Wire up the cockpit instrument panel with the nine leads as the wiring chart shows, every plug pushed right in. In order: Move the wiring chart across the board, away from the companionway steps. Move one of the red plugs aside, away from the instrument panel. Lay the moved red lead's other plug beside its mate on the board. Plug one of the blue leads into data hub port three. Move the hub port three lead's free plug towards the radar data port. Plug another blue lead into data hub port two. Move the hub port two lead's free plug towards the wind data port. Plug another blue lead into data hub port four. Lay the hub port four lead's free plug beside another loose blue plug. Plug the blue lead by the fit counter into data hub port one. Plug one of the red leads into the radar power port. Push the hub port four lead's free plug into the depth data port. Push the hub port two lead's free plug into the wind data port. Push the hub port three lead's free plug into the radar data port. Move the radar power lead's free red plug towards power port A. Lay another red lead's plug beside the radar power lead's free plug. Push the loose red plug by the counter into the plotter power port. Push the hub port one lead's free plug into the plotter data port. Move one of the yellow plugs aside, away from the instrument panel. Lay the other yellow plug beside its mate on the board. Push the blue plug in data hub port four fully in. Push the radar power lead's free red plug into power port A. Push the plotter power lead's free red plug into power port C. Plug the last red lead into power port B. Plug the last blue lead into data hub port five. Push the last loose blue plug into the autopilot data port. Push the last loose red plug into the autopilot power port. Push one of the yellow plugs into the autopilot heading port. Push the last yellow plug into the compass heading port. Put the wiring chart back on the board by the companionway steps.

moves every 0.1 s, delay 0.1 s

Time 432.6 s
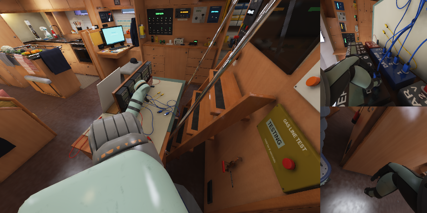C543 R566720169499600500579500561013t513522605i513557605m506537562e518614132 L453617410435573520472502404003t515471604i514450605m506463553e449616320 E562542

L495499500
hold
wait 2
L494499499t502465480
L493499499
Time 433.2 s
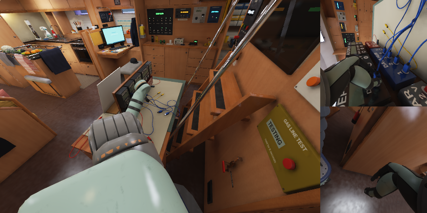C543 R567720169499600500579500561013t513522605i513557605m506537562e518614132 L453616410435573520473502404003t515471604i514450605m506463553e449616320 E562542

L491500500
L490500500
L489500500
L490500500
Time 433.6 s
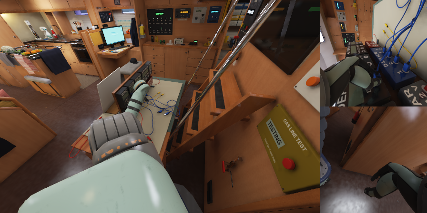C543 R566720169499600500579500561013t513522605i513557605m506537562e518614132 L452617410435573520472502404003t514471604i514450605m506463553e449616319 E562542

L492499500
L494500500
L496500500
hold
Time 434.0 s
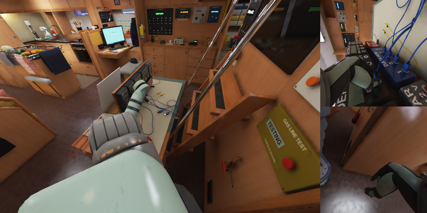C543 R566720169499600500579500561013t513522605i513557605m506537562e518614132 L452616410435573520472502404003t514471604i514450605m506463553e448616319 E562542

hold
hold
L498498499
L500498499500500500500t501473487i505530483
L500498500t500490497i501511496
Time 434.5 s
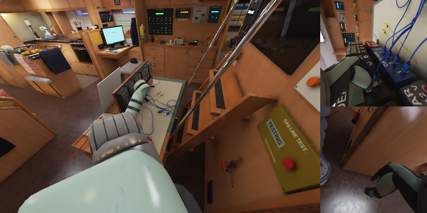C543 R567720169500600500579500561013t513522605i513557605m506537562e518614132 L453616410435573520473502404003t514471604i514450606m506463553e449616319 E562542

Lt501500500i500499500
Lt501501500i500498500
Lt500501500i500498500
Lt500502500i500499500
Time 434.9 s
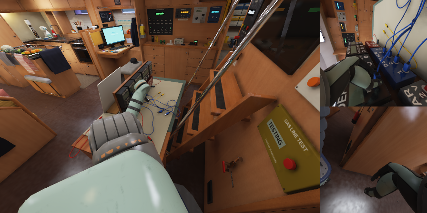C543 R567719169500600500579500561013t513522605i513557605m506537562e519614132 L453616410435573520472502404006t514474604i514448606m506463553e450616320 E562542

Lt500505500i500495500m500500501
Lt499505500m500501505
Lt499503500i499497500m499500506
hold
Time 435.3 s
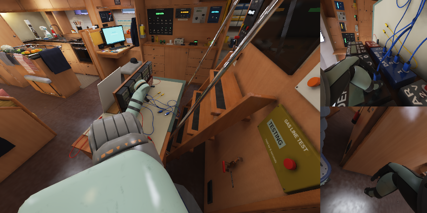C543 R567719169500600500579500561013t513522605i513557605m506537562e519614132 L453616410435573520472502404013t514478604i514443606m506463555e450616320 E562542

L502498499m500500505
L504494499m500500502
L506490498m500500502
L512486496m500500502e507499505
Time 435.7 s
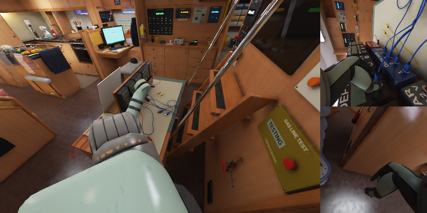C543 R567719169500600500579500561013t513522605i513557605m506537562e519614132 L454615410435573520472502404013t513479604i513443606m505463560e451616320 E562542

L519484494
L528484492
L536487490499500499500
L541488489
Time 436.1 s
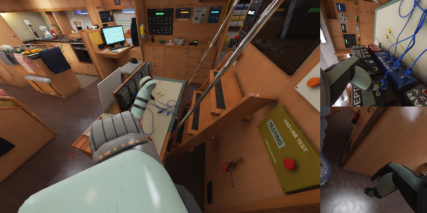C543 R567720169500600500579500561013t513522605i513557605m506537562e519614132 L464609407435573520472502404013t513479604i513443606m505463562e457616322 E562542

L541489489499500500500
L532491491498500500500
L522493494
L511496496
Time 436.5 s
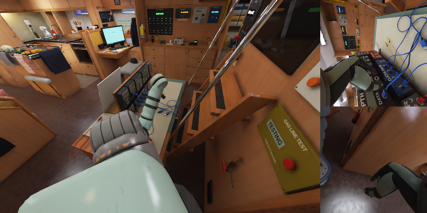C543 R567720169500600500579500561013t513522605i513557605m506537562e519614132 L479605403436574519472500404013t513479604i513443606m505463562e471618325 E562542

hold
hold
hold
L500499500
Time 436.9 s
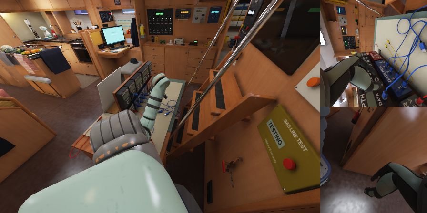C543 R567720169500600500579500561013t513522605i513557605m506537562e519614132 L481605402436574519472500404013t513479604i513443606m505463562e474618325 E562542

hold
R500502499 L501501500e504504499
R499508499e499509501 L500508500e518513495
R499516500e499516501 L501517500e529522492
R500522500499500500500e501521502 L502522500e531526491
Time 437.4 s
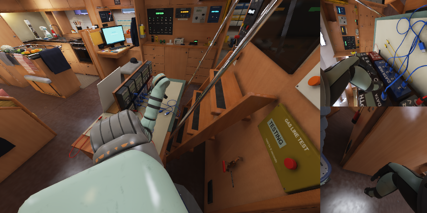C543 R567720168500600500579500561013t513522605i513557605m506537562e519615132 L481605402436574519472500404013t513479604i513443606m505463562e477619323 E562542

R501525500e503523504 L501524500e529526491
R500522500e502521502 L500521500e526523494
R500518500e500519500 L500517499e525521497
R501513500e498516498 L500512499e528518500
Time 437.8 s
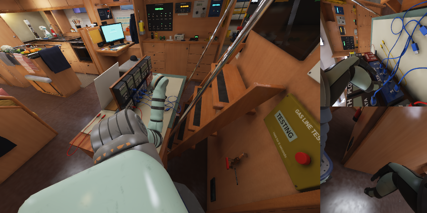C543 R564721167500600499579501561013t513522605i513557605m506537562e517615132 L478607401436574518472500404013t513479604i513443606m505463562e487621318 E562542

Re497510497 Le527509501
R501499500
hold
L498499499
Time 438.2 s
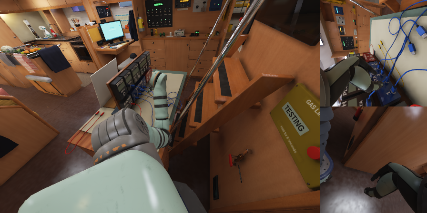C544 R561718165500600499579501561013t513522605i513557605m506537562e513612129 L475603399436574519472500404013t513479604i513443606m505463562e494618317 E562542

R499500500
hold
R500494500501500500500e500496500 L500494500e511493497
R501486500e499488500 L500485500e520481495
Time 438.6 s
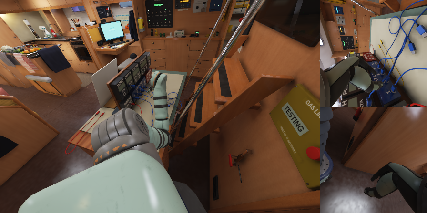C544 R562718166500600499579501561013t513522605i513557605m506537562e514612130 L475604399436574519472500404013t513479604i513443606m505463562e494619317 E562542

R501479500e498482500 L500478499e520472494
R500478500e498480500 L500477499e516470494
R499480499e499481501 L500480499e513472493
R498486499e499486502 L500487500e512479493
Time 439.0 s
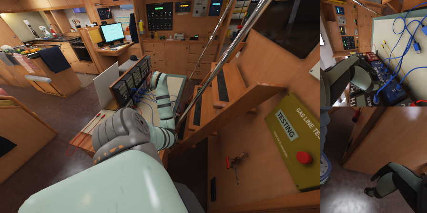C543 R564718167500600500579500561013t513522605i513557605m506537562e515611130 L477603401436574519472500404013t513479604i513443606m505463562e504614316 E562542

Re501494500 Le511489495
hold
hold
hold
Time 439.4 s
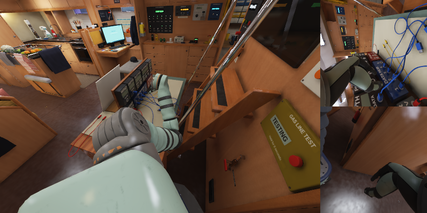C543 R566719168500600500579500561013t513522605i513557605m506537562e517613132 L479605402436574519472500404013t513479604i513443606m505463562e510614315 E562542

hold
B499499499
B492493495
B483486490
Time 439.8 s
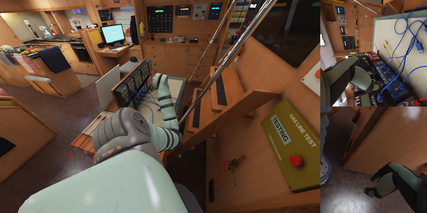C543 R565719168500600500579500561013t513522605i513557605m506537562e517613131 L479605402436574519472500404013t513479604i513443606m505463562e510614315 E562542

B481484488
B487489491
B495500494
B497514492
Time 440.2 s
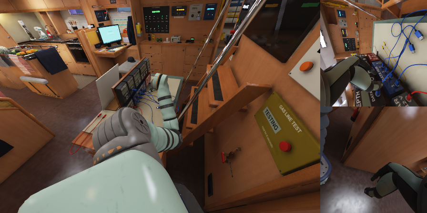C543 R565719168500600500579500561013t513522605i513557605m506537562e517613131 L479604401436574519472500404013t513479604i513443606m505463562e511614315 E562542

B496523488
B497520489
hold
hold
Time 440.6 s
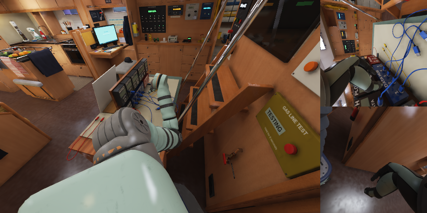C543 R565718167500600499579501561013t513522605i513557605m506537562e517613129 L479606402436574518472499404013t513479604i513443606m505463562e510614314 E562542

hold
hold
hold
hold
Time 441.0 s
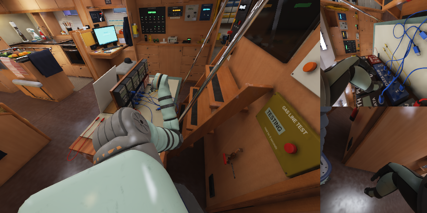C543 R565720169499600501579500561013t513522605i513557605m506537562e516613133 L479603402435574519472501404013t513479604i513443606m505463562e510614317 E562542

hold
hold
hold
L501497497
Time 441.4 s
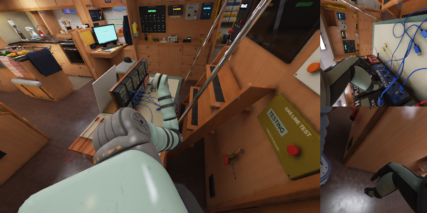C543 R566719167500600500579500561013t513522605i513557605m506537562e517613130 L479605401436574518472500404013t513479604i513443606m505463562e511614315 E562542

L501500500500499500500
L503508504500494499500
L507517507500488498500
L512528511500481497500
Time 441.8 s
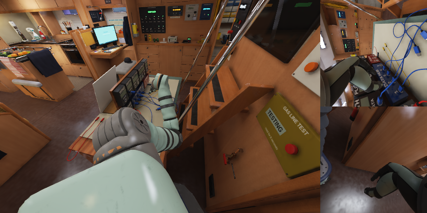C543 R565719168500600500579500561013t513522605i513557605m506537562e517613132 L480606402435575516476500403013t513479604i513443606m505463562e511614316 E562542

L516537514500474497500
L518543515500470496500
L518545516501470496500
L517544515502473496500
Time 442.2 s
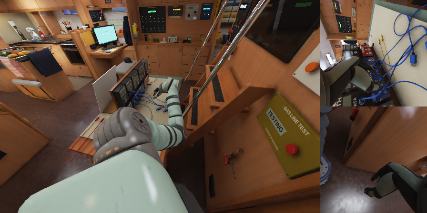C543 R566719168500600500579500561013t513522605i513557605m506537562e517613131 L485620406437577495507500400013t513479604i513443606m505463562e515609318 E562542

L513541512502478497500
L508536507501486497500
L504529503501493498500
L501519501501497499500
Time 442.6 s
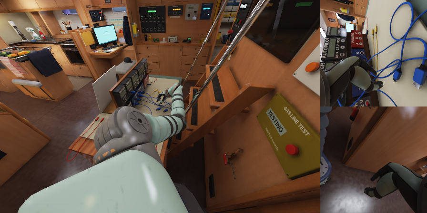C543 R565719168500600500579500561013t513522605i513557605m506537562e517613131 L492641411446580473545500411013t513479604i513443606m505463562e515601329 E562542

L500511500
hold
hold
hold
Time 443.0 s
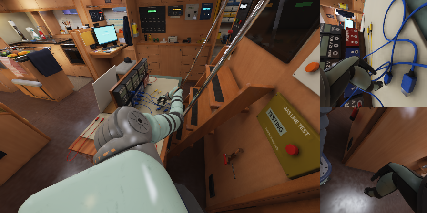C543 R565719168500600500579500561013t513522605i513557605m506537562e517613131 L493648412448581472548501412013t513479604i513443606m505463562e513600331 E562542

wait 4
L499499499
hold
L499498500
hold
hold
L499503498
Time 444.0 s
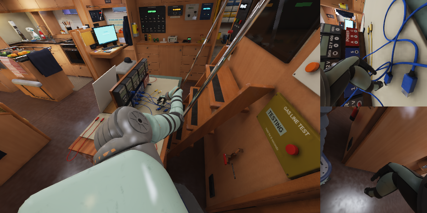C543 R565719168500600500579500561013t513522605i513557605m506537562e517613131 L493648412448581472547500412013t513479604i513443606m505463562e513601331 E562542

L500509496500501500500
L500513496
L500514497
L500511498
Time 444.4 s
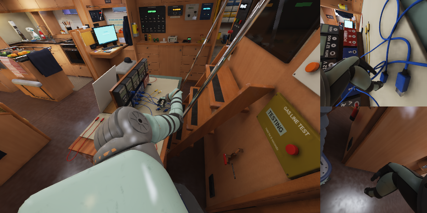C543 R565719168500600500579500561013t513522605i513557605m506537562e517613131 L493652411448581473547500411013t513479604i513443606m505463562e512602331 E562542

L500507499500501499500
hold
hold
hold
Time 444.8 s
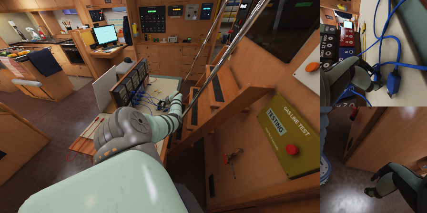C543 R565719168500600500579500561013t513522605i513557605m506537562e517613131 L493656411448581473546500411013t513479604i513443606m505463562e511602331 E562542

Lt499497500i500505500
Lt500495500i501507500
Li501507499
Lt500496500i501507499
Lt500499500i500503499
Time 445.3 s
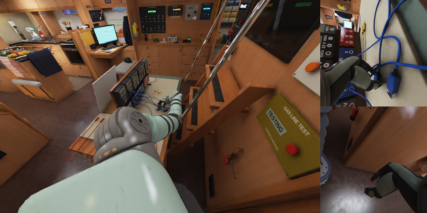C543 R565719168500600500579500561013t513522605i513557605m506537562e517613131 L493656411448581473546500411008t513476604i513448606m505463562e511603331 E562542

Lt500494498i501508498m500500499
Lt501487496i502514495m500500497
Lt501483494i503518493
Lm500500497
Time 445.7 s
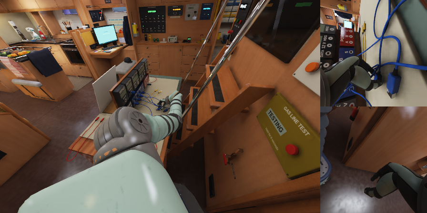C543 R565719168500600500579500561013t513522605i513557605m506537562e517613131 L493656411448581473546500411005t513475604i513451605m505463561e511603331 E562542

Lm500500497
hold
Lm500500497
hold
L499498499
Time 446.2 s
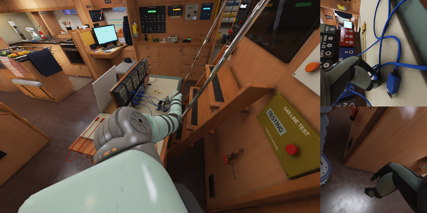C543 R565719168500600500579500561013t513522605i513557605m506537562e517613131 L493656411448581473546500411004t513474604i513451605m506463556e511603331 E562542

L499496499m500500498
L499493500
L500487500
L500483499m500499498
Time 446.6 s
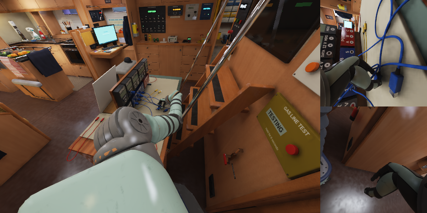C543 R565719168500600500579500561013t513522605i513557605m506537562e517613131 L493655411448581473546500411004t513474604i513451605m506463555e511603330 E562542

L500483499
L500486499
L500492499
hold
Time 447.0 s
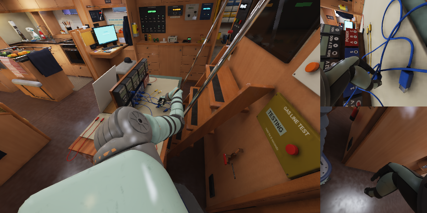C543 R565719168500600500579500561013t513522605i513557605m506537562e517613131 L493648411448581473546500411005t512474604i513451605m506462553e514602329 E562542

L499498500
hold
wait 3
L499491499500502501500
L499481499500505501500
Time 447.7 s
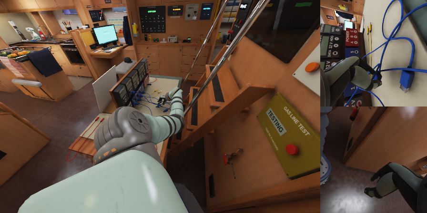C543 R565719168500600500579500561013t513522605i513557605m506537562e517613131 L493648411448581473546500411005t512474604i513451605m506462553e514602329 E562542

L500469498499509501500
L499460496499513502500
L494457491500515503500
L488459485499516503500
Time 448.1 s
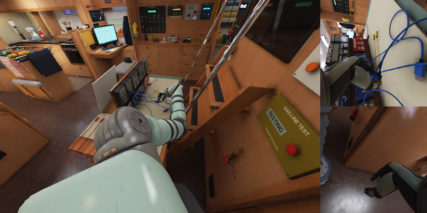C543 R565719168500600500579500561013t513522605i513557605m506537562e517613131 L493636410443580480533500406005t512474604i513451605m506462553e517604324 E562542

L480466477499516503500
L473473469500516503500e490522472
L470477465500516503500e486523471
L468479464499515503500e486519474
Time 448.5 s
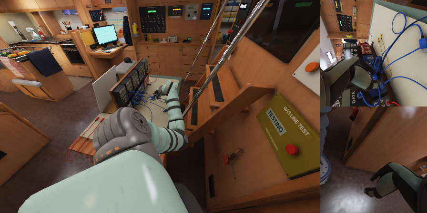C543 R565719168500600500579500561013t513522605i513557605m506537562e517613131 L483620399437577497505501400005t512474604i513451605m506462553e516612312 E562542

L467480465499515503500
L467482468499514502500e480515486
L466486477498510499500e476512498
L466491488498506497500
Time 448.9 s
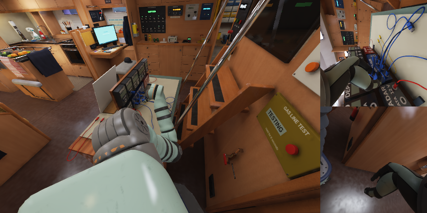C543 R565719168500600500579500561013t513522605i513557605m506537562e517613131 L471612387435575511485501401005t512474604i513451605m506462553e508620303 E562542

L468495497498503496500
L472498503498501495500
L477499505
L483499504499499498500
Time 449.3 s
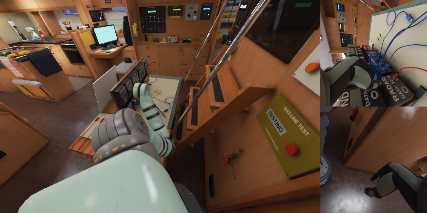C543 R566719168500600500579500561013t513522605i513557605m506537562e517613131 L456611385441580512478499402005t512474604i513451605m506462553e502621309 E562542

L488498502
L493498501500500500500
L497499500
hold
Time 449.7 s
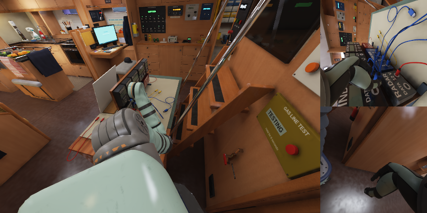C543 R566719168500600500579500561013t513522605i513557605m506537562e517613131 L452611386442581512479499402005t512474604i513451605m506462553e499620313 E562542

hold
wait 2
L498498499501500499500t502483495i503518493
L495498499501499498500
L493498498502499498500
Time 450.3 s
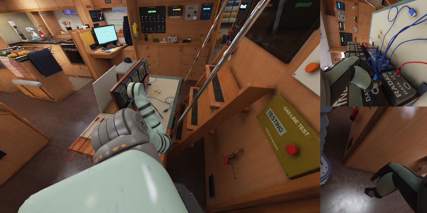C543 R566719168500600500579500561013t513522605i513557605m506537562e517613131 L451611386443581512479500402005t512474604i514451606m506462553e499620313 E562542

L492498498502499498500t502482494i503519492
L492498499502499498500
L493498500
L494498500
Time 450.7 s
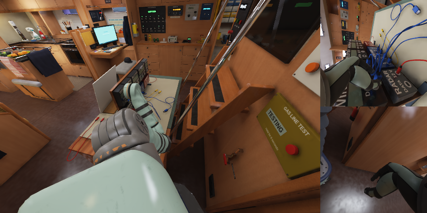C543 R566719168500600500579500561013t513522605i513557605m506537562e517613131 L447611386445582513480503402005t512474604i513451606m506462553e498620314 E562542

L495498500
L496498500
L496498500
hold
